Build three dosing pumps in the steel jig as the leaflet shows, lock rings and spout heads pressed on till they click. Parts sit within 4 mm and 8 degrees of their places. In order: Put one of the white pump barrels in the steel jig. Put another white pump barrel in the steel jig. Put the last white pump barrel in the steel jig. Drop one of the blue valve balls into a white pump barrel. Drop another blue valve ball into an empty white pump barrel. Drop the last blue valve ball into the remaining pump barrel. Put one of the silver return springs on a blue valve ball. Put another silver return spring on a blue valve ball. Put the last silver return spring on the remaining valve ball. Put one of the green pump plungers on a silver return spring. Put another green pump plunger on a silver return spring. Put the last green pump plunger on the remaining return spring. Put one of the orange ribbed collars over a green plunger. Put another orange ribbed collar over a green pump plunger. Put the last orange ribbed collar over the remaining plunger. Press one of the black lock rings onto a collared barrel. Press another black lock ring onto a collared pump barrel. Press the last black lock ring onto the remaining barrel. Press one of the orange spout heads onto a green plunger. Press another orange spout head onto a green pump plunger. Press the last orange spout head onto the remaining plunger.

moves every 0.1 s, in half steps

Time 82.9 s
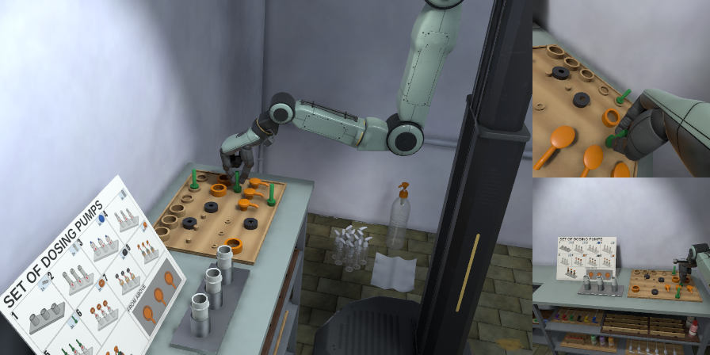C530 R487706608500600500403500523000t519540648i522565651m508552581r486549572e603662600

R499482492m500500496r500501497
R498466479
R496460450m500501497r500501497
R494458419
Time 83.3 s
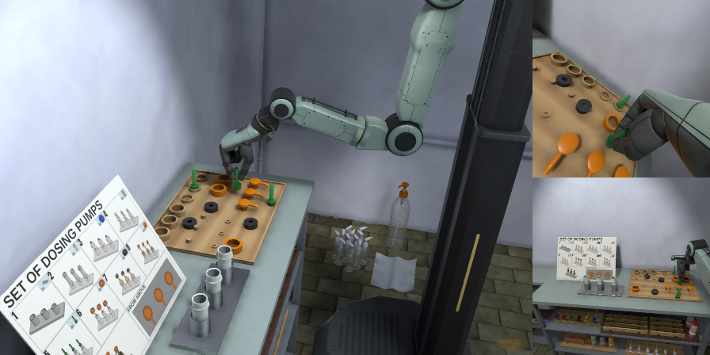C530 R487700602500600500403500523000t519540648i522565651m508552577r486550569e601662599

R491460403
R493464397m500501499r500501499
R491468395
R492472394
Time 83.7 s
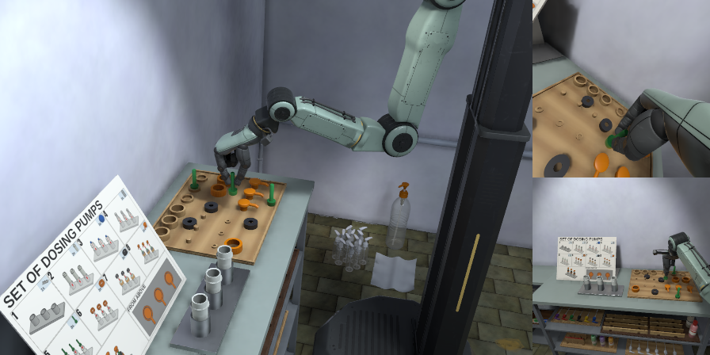C530 R485692580500600501403500523000t519540648i522565651m508554576r486551567e595661596

R492474394
R491476393
R491476393
R491478393
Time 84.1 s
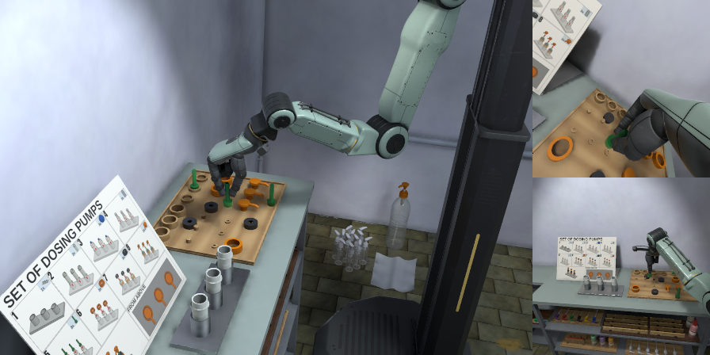C530 R483686556500600501403500523000t519540648i522565651m508554576r486551567e586659588

R491478393
R491478393
R492480391
R492482391
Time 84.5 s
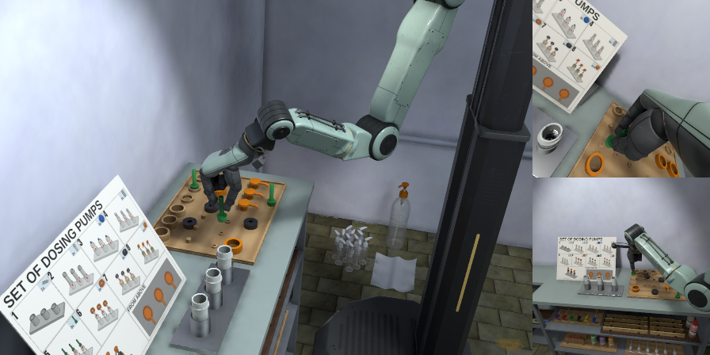C530 R481682535500600501403500523000t519540648i522565651m508554576r486551567e577654576

R492482391
R491484393
R491486393
R492486391
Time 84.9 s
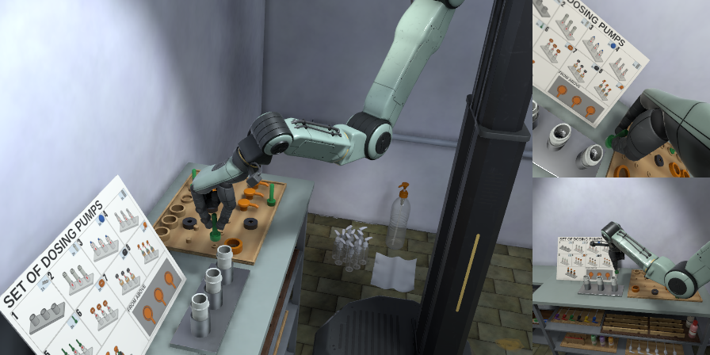C530 R479678508500600501403500523000t519540648i522565651m508554576r486551567e569645561

R492488391
R492490391
R493492399
R493496407
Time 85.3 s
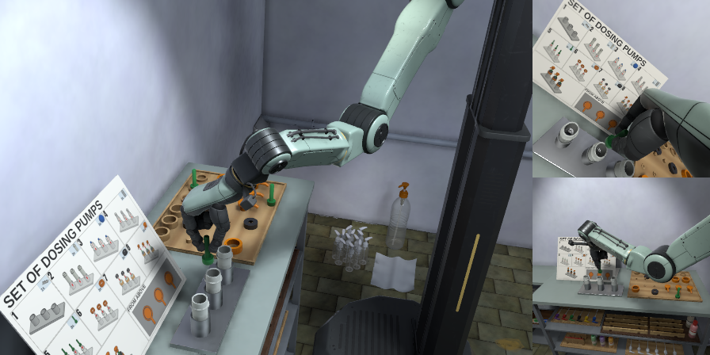C530 R477676484501600501403500523000t519540648i522565651m508554576r486551567e563633545

R493502417t503514496
R492506428
R495510442
R496514460
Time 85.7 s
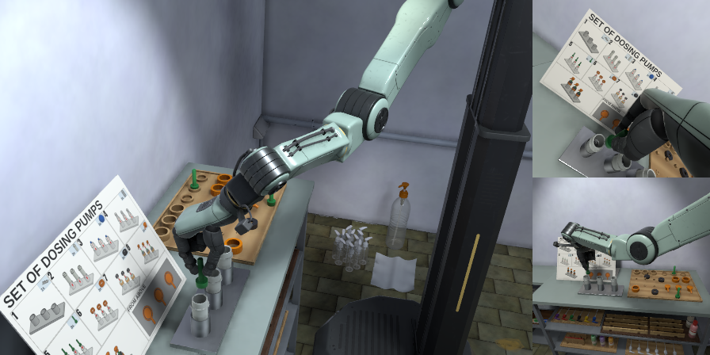C530 R476678468501600501403500523000t519540648i522565651m508554576r486551567e559618533

R498516479
R497512493
hold
hold
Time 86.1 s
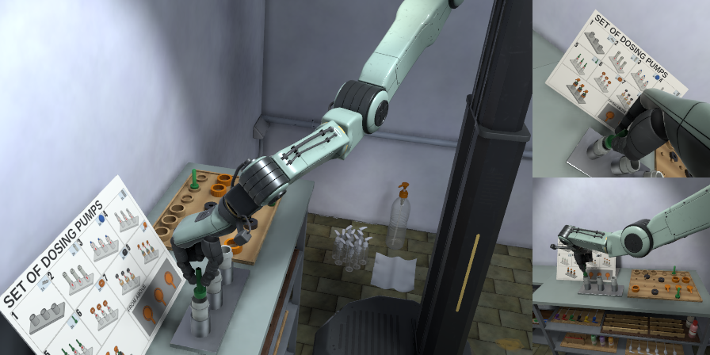C530 R475680465500600500403500523000t519540648i522565651m508554576r486551567e558614530

hold
R502506501497500500500
R502512501494500501500
R500518500494500501500
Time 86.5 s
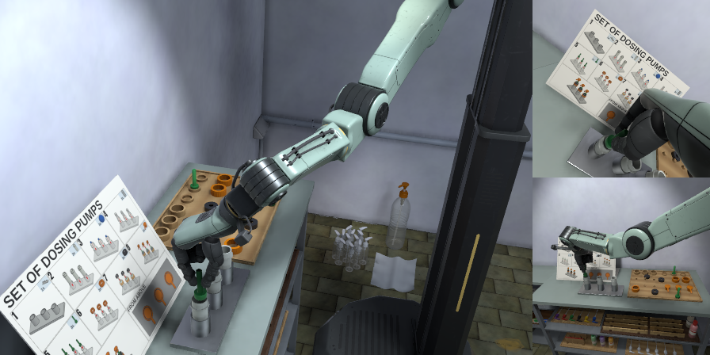C530 R476682465500600498403500523000t519540648i522565651m508554576r486551567e558616531

R498518499
R500522500
R500522500
R500518500
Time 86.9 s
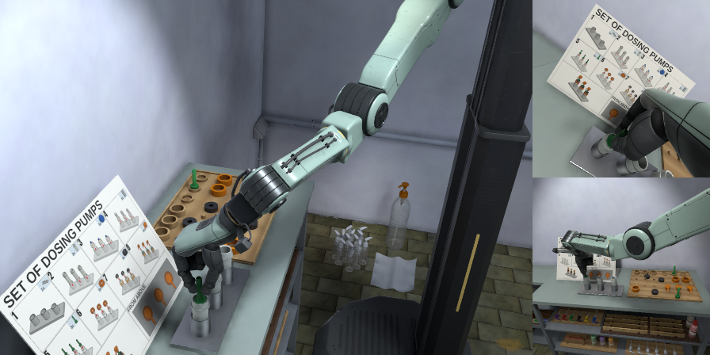C530 R475686465500600497403500523000t519540648i522565651m508554576r486551567e558616531

R500512500
hold
hold
hold
